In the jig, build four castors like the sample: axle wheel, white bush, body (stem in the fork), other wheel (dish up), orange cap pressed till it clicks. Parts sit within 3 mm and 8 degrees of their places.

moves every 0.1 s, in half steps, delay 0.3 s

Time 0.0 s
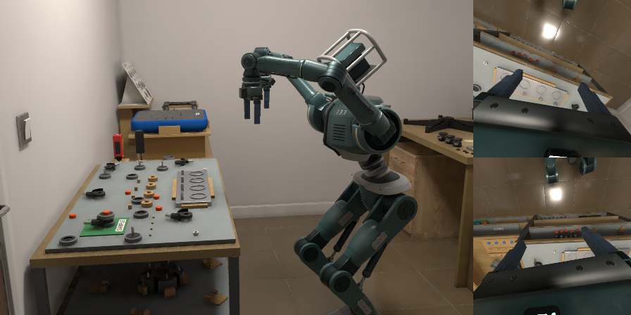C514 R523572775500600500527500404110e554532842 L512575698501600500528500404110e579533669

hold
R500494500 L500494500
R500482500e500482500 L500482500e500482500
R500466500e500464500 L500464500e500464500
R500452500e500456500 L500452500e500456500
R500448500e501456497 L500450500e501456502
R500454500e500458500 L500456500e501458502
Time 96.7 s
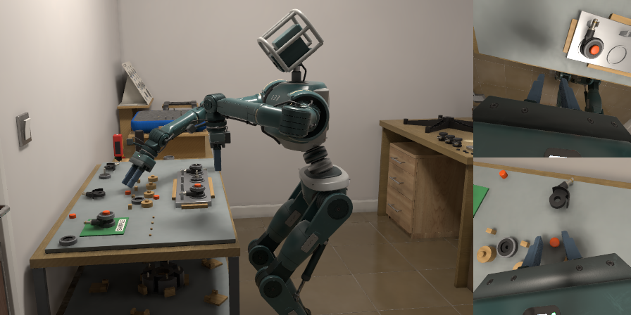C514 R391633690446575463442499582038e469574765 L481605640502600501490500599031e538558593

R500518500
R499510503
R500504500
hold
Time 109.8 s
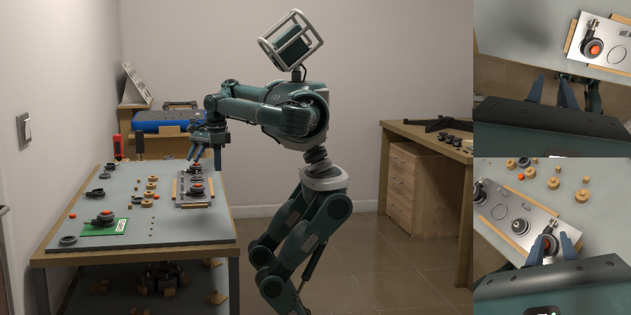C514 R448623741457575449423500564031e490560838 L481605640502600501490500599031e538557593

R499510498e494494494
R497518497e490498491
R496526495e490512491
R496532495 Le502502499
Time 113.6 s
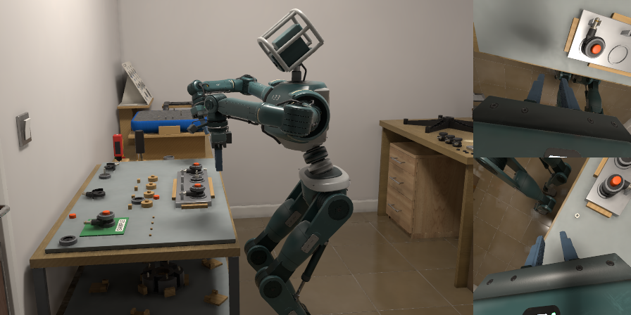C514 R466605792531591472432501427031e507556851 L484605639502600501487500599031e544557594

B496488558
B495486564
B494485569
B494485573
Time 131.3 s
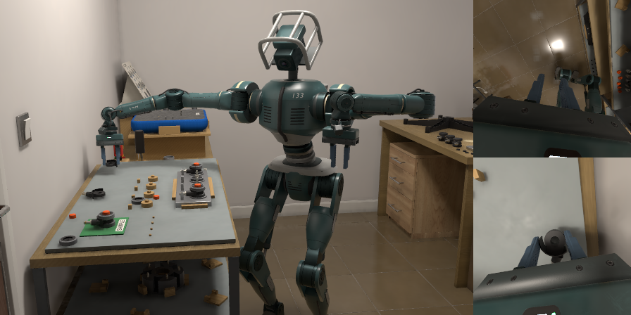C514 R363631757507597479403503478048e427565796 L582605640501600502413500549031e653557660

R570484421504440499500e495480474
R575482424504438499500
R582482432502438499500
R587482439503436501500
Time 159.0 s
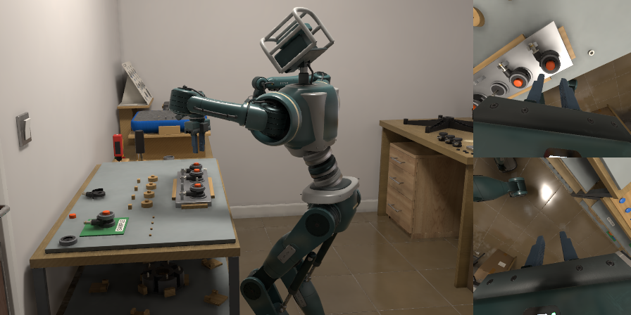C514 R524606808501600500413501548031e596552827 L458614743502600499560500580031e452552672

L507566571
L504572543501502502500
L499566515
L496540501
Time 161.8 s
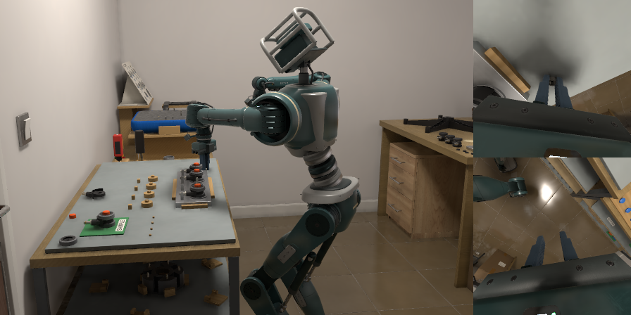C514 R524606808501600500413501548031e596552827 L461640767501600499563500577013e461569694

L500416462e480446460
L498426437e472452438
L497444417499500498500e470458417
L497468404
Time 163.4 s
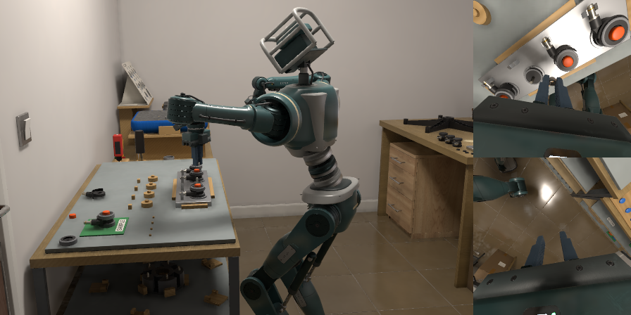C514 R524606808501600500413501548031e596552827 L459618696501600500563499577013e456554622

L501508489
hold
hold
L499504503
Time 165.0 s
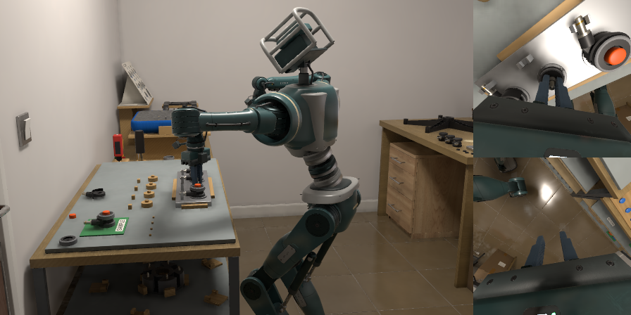C514 R524606808501600500413501548031e596552827 L459632688501600499563500577013e458561615

hold
hold
hold
hold
hold
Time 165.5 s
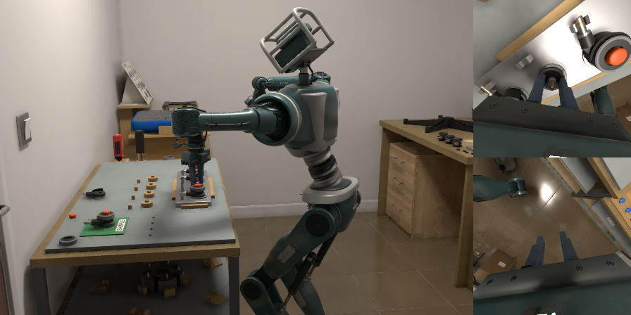C514 R524606808501600500413501548031e596552827 L459632688501600499563500577029e458561615

hold
L498472501500500500536
L494444500
L476434498501494502500
L450440496503488503500
L424458494503484503500e506482494
L409480493504482505500
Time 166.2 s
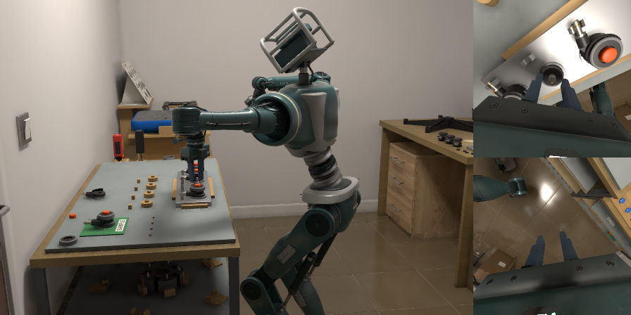C514 R524606808501600500413501548031e596552827 L458624688501600499563500578046e459558613

L401498494504480507500
L398510492503478508500
L400514492503478508500
L400514492503476509500
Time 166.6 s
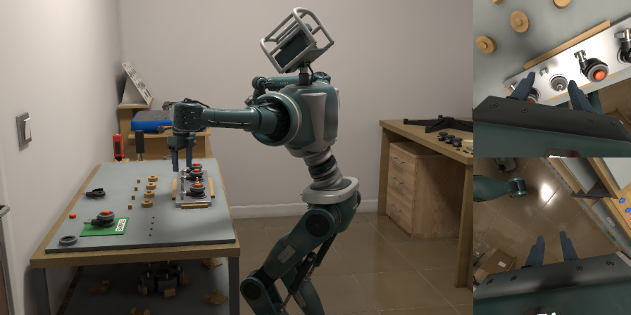C514 R524606808501600500413501548031e596552827 L441617686498600502553499585065e460557613

L398516492504476511500
L398516492503476509500
L400516492503476509500e481500538
L400516492501476510500
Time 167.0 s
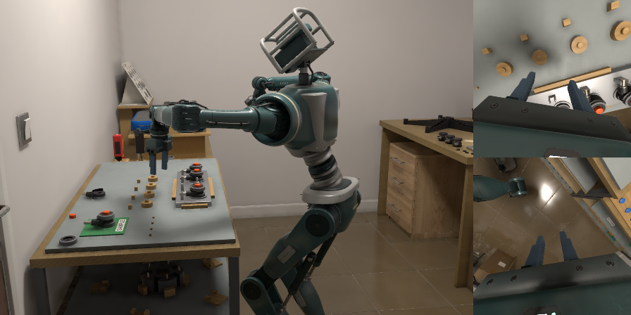C514 R524606808501600500413501548031e596552827 L418620685491600504537500593065e457558617

L398516492501476510500
L401518494501478510500
L401518494501478510500
L403520495501480508500
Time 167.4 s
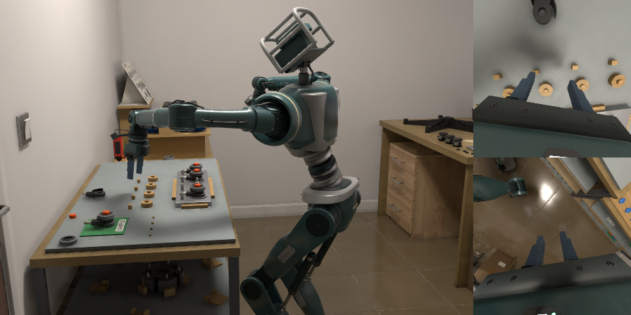C514 R524605808501600500413501548031e596552827 L396623683485599503519500598065e453559627

L414524495501484508500
L433526495498488507500
L463516498499492504500
L488506502
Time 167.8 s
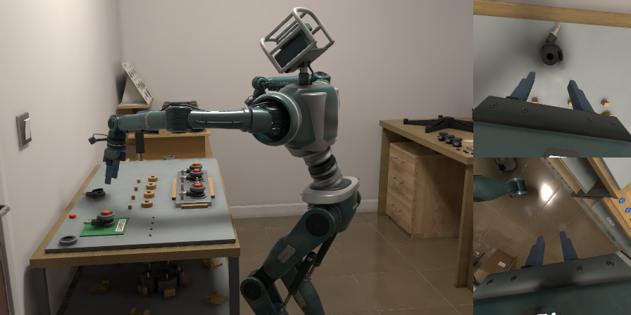C514 R524606808501600500413501548031e596552827 L375627682479598502504499600065e449565643

hold
hold
hold
hold
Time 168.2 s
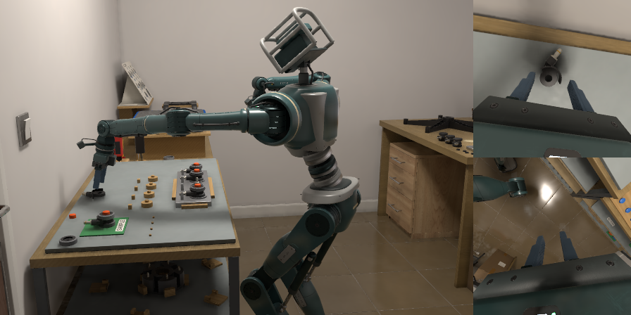C514 R524606808501600500413501548031e596552827 L368629681476597501499499600065e449567649

L499522498
L499542498
L500540500
L501526502
L500512500
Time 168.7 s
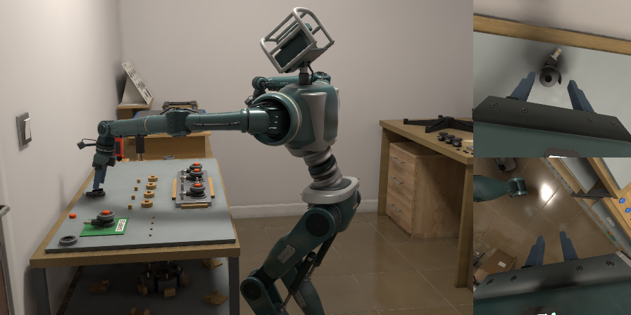C514 R524606808501600500413501548031e596552827 L368633681476597500499499600065e449570650

hold
hold
hold
L500500500498502501460
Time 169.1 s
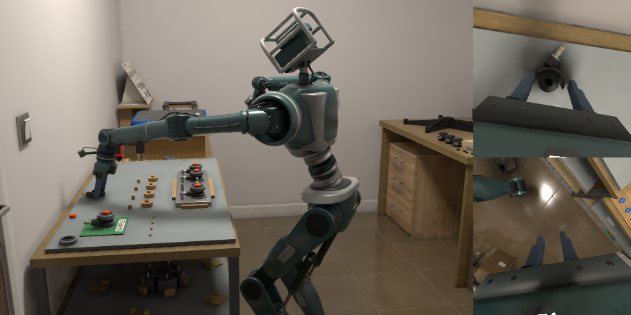C514 R524606808501600500413501548031e596552827 L368638681476597500499499600065e449572651

L500500500498502501460
L500500500500500500460
L500500500500500500460
L500500500500500500460
L500500500500500500490
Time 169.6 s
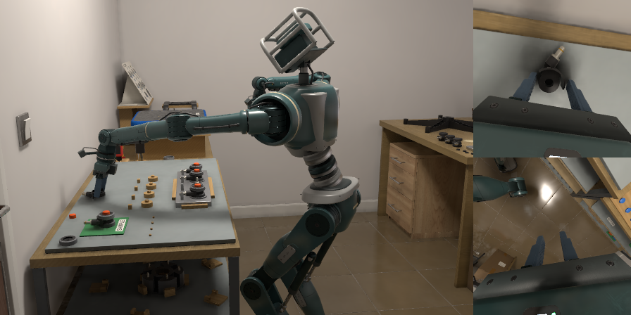C514 R524606808501600500413501548031e596552827 L368638681476597500500500600051e449571651

L500500500500500500490
L500500500500500500490
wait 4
L515476501501496502500
L535450503501492502500
L561442505503490501500
L580450506503488501500
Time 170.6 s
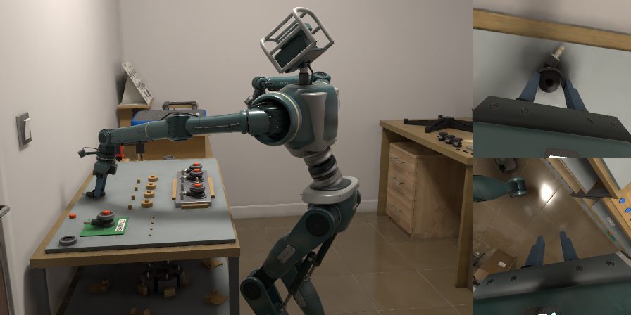C514 R524606808501600500413501548031e596552827 L368637681476597500499500600046e449570648

L593464506501484504500
L598474509501482504500e521470438
L603478510501482502500e521476449
L603478511503482501500e519480458
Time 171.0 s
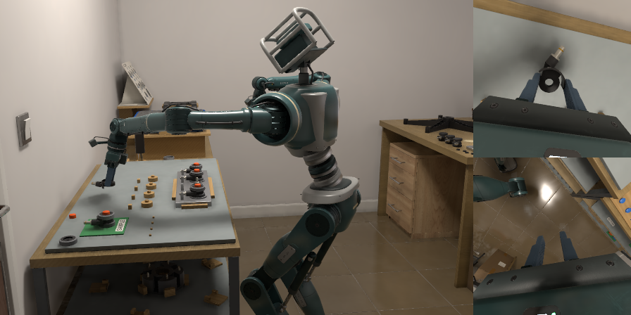C514 R524606808501600500413501548031e596552827 L383626682473596498490499600046e452560630

L603480510501482504500
L602482508501480504500
L603480510501480504500
L603478510501482502500
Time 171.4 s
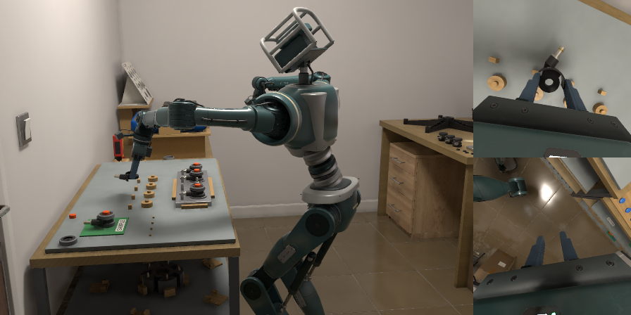C514 R524606808501600500413501548031e596552827 L405621684470595496477497597046e456556620

L603480510499482503500
L603484510499482504500e499482509
L603496511501482504500
L603508511501484502500
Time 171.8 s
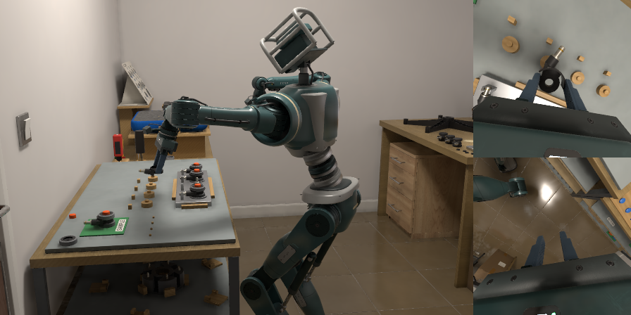C514 R524606808501600500413501548031e596552827 L427617685468594492464496593046e458554617

L592526509498486501500
L575538508498488501500
L546548505
L517548501500498500500e491516516
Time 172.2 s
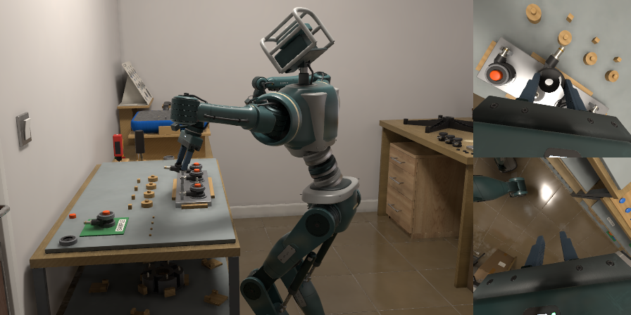C514 R524606808501600500413501548031e596552827 L450617687465593488452494588046e456553622

L502532499
hold
hold
L500500500
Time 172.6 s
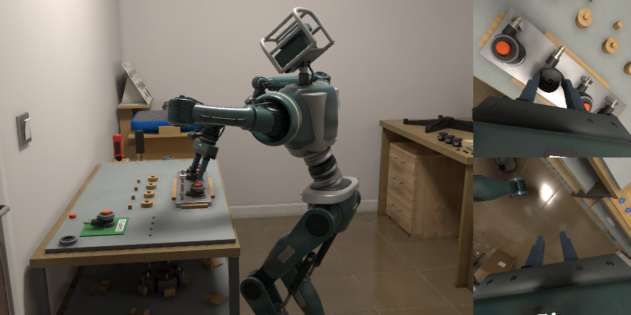C514 R524606808501600500413501548031e596553827 L458626687465593486448494585046e453556627

hold
L501504502
L503508501
L503508501500502500500
L500506500
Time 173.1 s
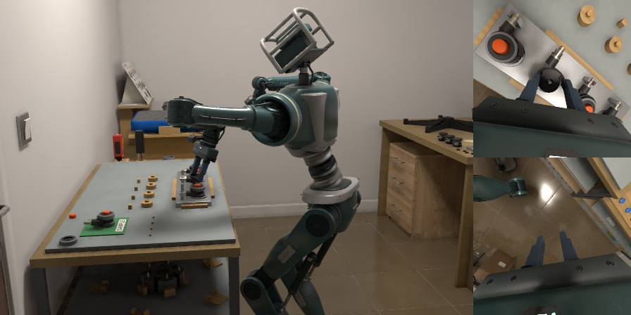C514 R524606808501600500413501548031e596552827 L457627688465593486449494586046e453556627

L498504501
L494504500
L496504499500500494500
L500504500501500485500
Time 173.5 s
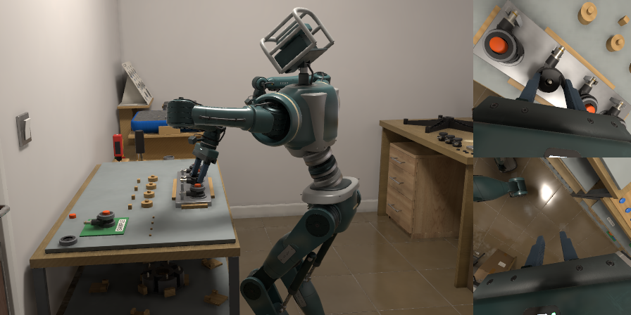C514 R524606808501600500413501548031e596552827 L458629688465593486449494586046e453557628

L500510500502500482500
L502518499502500482500
L502518499
L502516499500500494500
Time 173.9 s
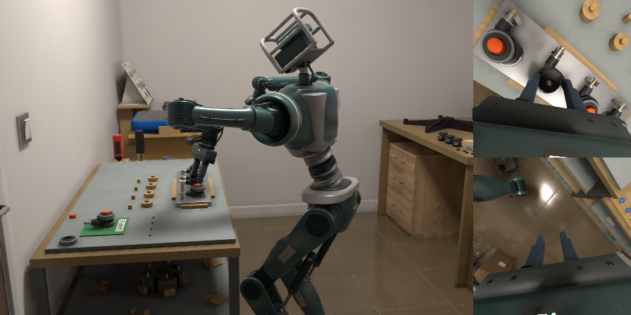C514 R524606808501600500413501548031e596552827 L457629688472595486449497586046e454557625

hold
hold
L499520498
L499526498
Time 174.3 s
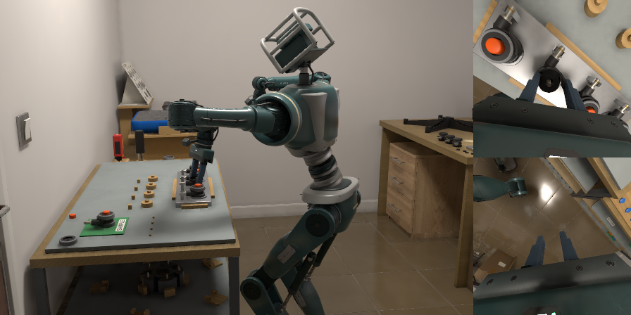C514 R524606808501600500413501548031e596552827 L457630688478597487449500586046e454558624

L497532497
L497536497
hold
hold
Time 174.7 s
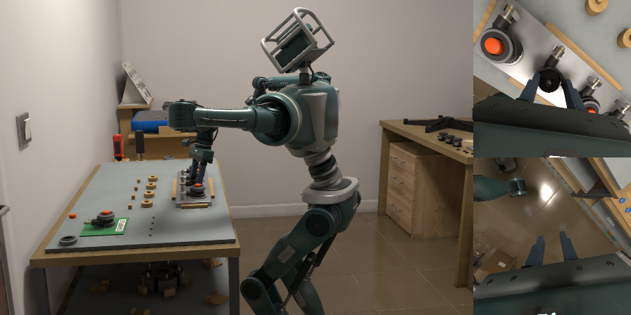C514 R524606808501600500413501548031e596552827 L457631688478597487449500586047e454558624

L497514497
L499504498500500500500
L499500498
hold
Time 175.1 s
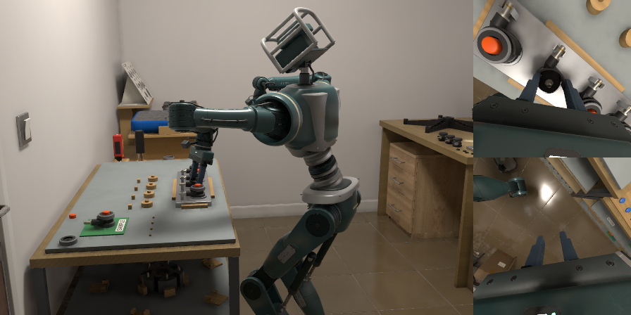C514 R524606808501600500413501548031e596553827 L457632688479597487449500586046e454559624

hold
hold
L500500500500500500516
hold
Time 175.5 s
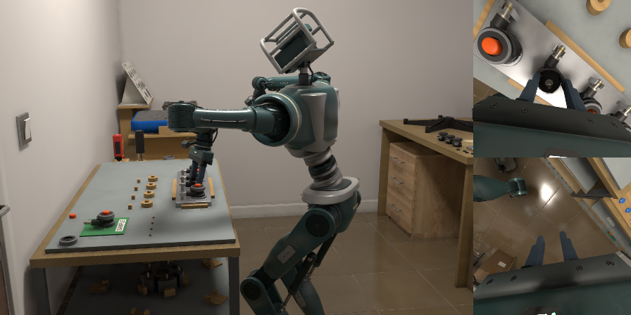C514 R524605808501600500413501548031e596553827 L457631688479597487449500586046e454559624

hold
hold
hold
hold
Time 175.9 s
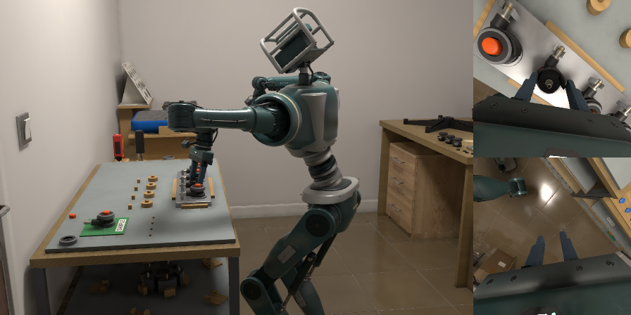C514 R524605808501600500413501548031e596552827 L457631688479597487449500586062e454559624

L500472500500500500503e503484497
L494444500e508470491
L467436496e513470481
L437444490499502503500
L415464485497504503500
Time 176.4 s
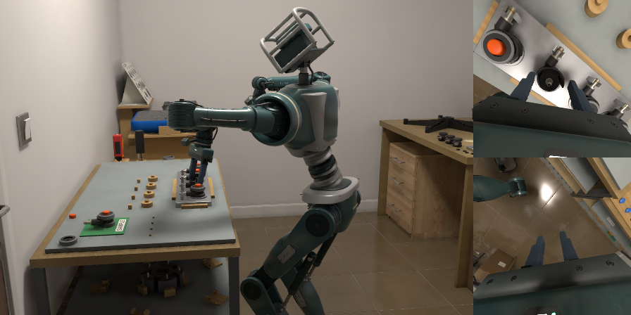C514 R524605808501600500413501548031e596552827 L457625688479597487449500586065e455555623

L402484480497502503500
L397498476497502505500
L398506473497504505500
L400508466497504505500
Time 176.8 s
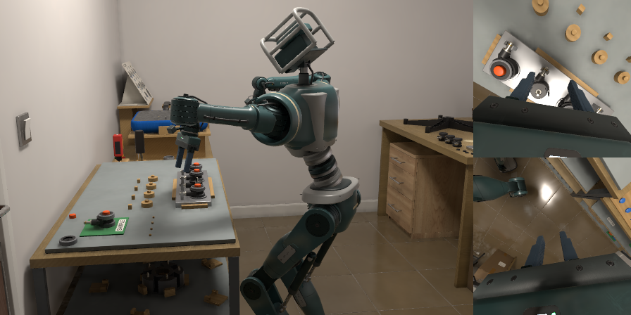C514 R524606808501600500413501548031e596552827 L440617685477596486450500587065e457553618

L402508461497502505500
L403506457497502505500e503502495
L406506454497504505500e501500497
L410506446498504507500
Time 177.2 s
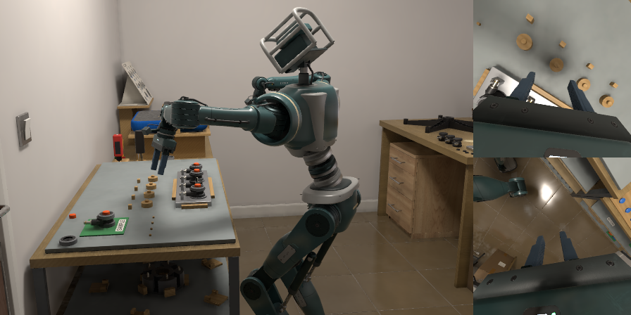C514 R524606808501600500413501548031e596552827 L418618678474595485452501588065e458556616

L414508440498504507500
L418508433498504507500
L422506427496504508500
L433506421
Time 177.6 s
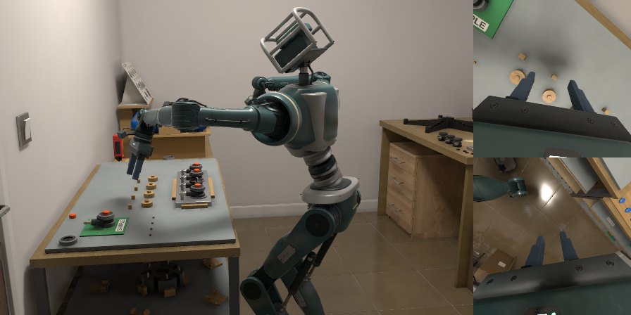C514 R524605808501600500413501548031e596552827 L398620667471594485455500589065e458557615

L438506418497504505500
L446506410498504507500e511502482
L453506406498504507500e512506479
L462504405497504505500e514510478
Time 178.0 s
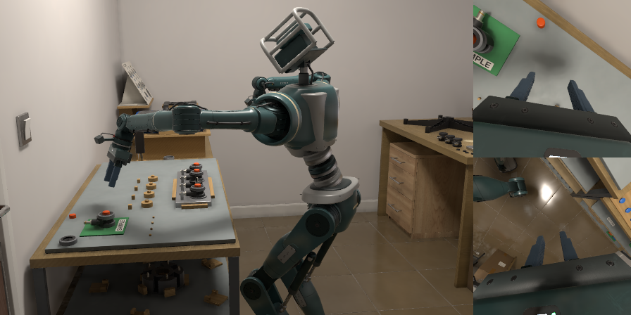C514 R524606808501600500413501548031e596552827 L382621650467593484457500590065e459559613

L468506401497502505500e517512475
L476506398497502505500e519508475
L484506396497504505500
L490506396497504505500
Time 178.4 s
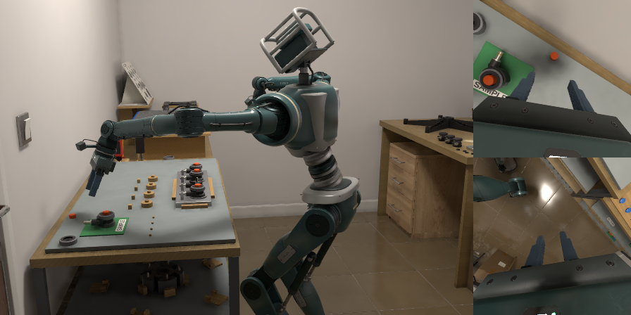C514 R524605808501600500413501548031e596552827 L373622629463591484460499591065e462561608

L494506396497502505500
L499506397497502505500
L505506397497502505500
L510516399497502505500
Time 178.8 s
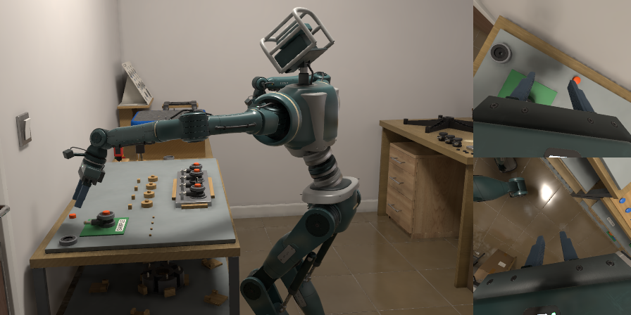C514 R524606808501600500413501548031e596552827 L370624606459590484462499592065e466563603

L510526404497502505500
L510538423499502503500
L509542444499502503500
L505526471
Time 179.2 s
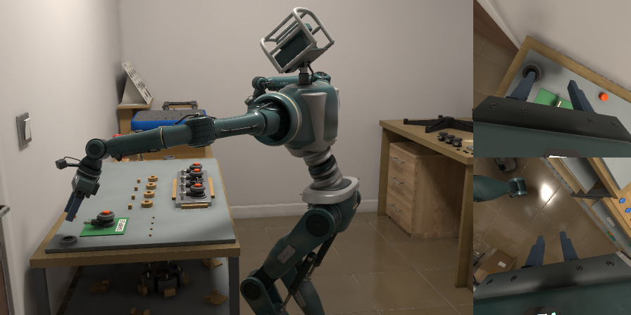C514 R524605808501600500413501548031e596552827 L372627584455588483464499593065e470566598

L501508491
hold
hold
L501516502
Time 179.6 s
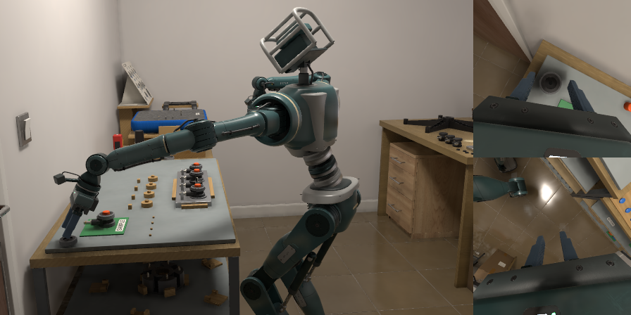C514 R524606808501600500413501548031e596552827 L373633576454587484465499594065e470568598

L501530502
L501528502
L501518502
L500510500
hold
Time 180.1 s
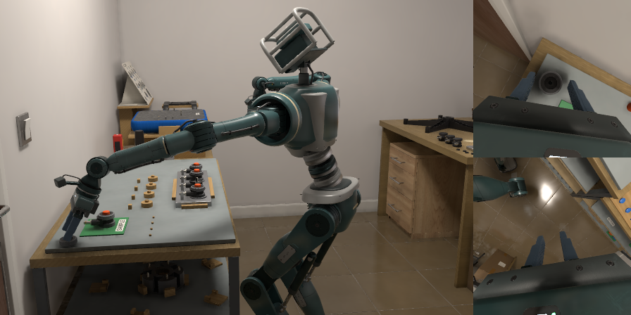C514 R524606808501600500413501548031e596552827 L373637576454587483464499593065e469570599

hold
hold
L500500500502500499460
L500500500502500499460
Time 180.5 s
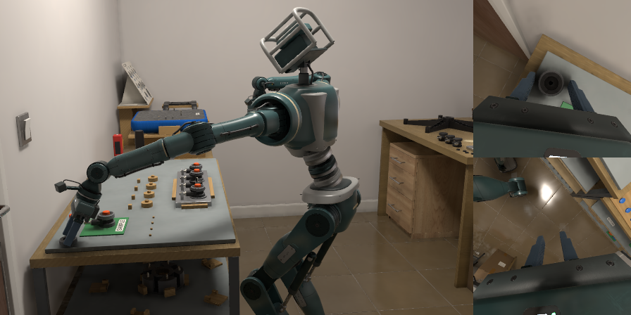C514 R524606808501600500413501548031e596552827 L373639577454587483464499593065e469570599

L500500500500500500460
L500500500500500500460
L500500500500500500490
L500500500500500500490
L500500500500500500490
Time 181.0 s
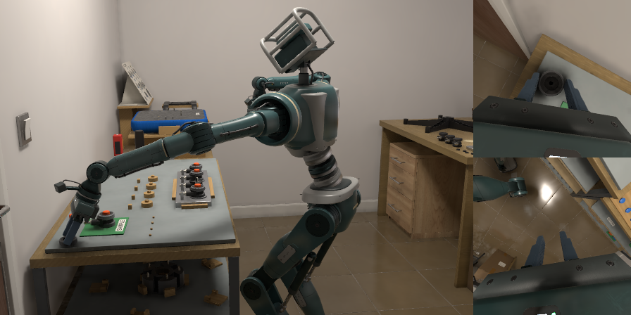C514 R524606808501600500413501548031e596552827 L373639577454588484465499594048e469571600

hold
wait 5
L499468503
L499438511500504500500
L495432540500524500500
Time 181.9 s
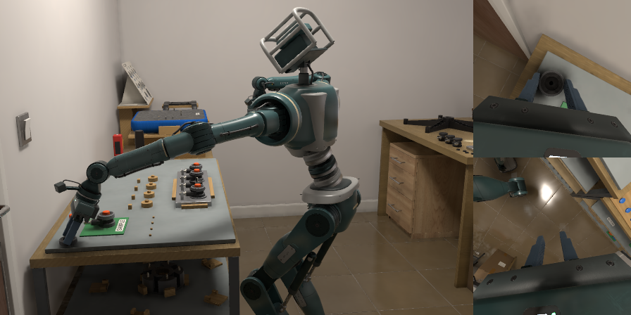C514 R524606808501600500413501548031e596552827 L373639576454588484465499593048e469571600

L488442576500544500500
L485460600500554500500
L489478611500558500500
L493488616500562500500e491492510
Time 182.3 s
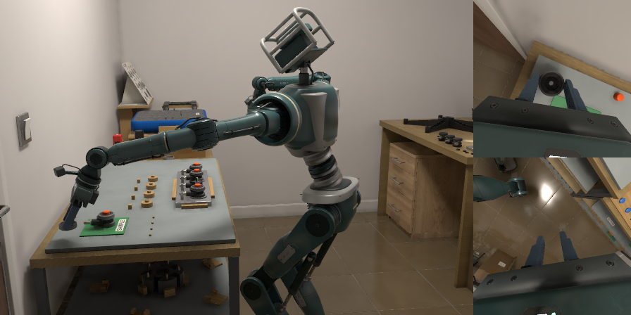C514 R524606808501600500413501548031e596552827 L372626585452588492481499598048e472567596

Re499494498 L499494616502564499500e487492513
L506494618502566499500
L514494616500568500500
L522494615500572500500
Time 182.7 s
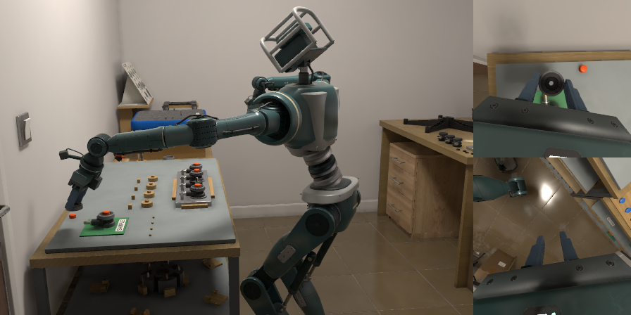C514 R524606808501600500413501548031e596551827 L370622610454587514527499596048e470565598

L529494611502572499500
L538494605502572499500
L545494601500572500500
L554494596500572500500
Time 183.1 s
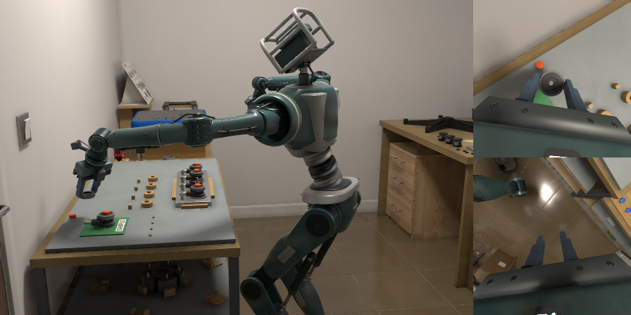C514 R524606808501600500413501548031e596552827 L375620635467587537573498569048e467565602

L563494591500574500500
L571494584500574500500e488494521
L577494577502572499500e489494517
L585492570502572499500e492496513
